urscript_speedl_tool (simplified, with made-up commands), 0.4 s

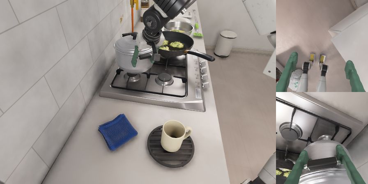R 24 402 652, -15 90 40, -93 0 -36, 74. L 322 420 14, 0 100 0, -55 0 84, 124. Camera 1456, 0 67 74, 100 0 0

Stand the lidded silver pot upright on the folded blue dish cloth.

right: speedl(in_tool([0.115, 0.031, -0.057, -0.25, -0.02, -0.51]), a=5)
right: rq_move(123)
left: speedl(in_tool([0.000, 0.000, 0.000, 0.00, 0.00, 0.00]), a=5)
left: rq_move(0)
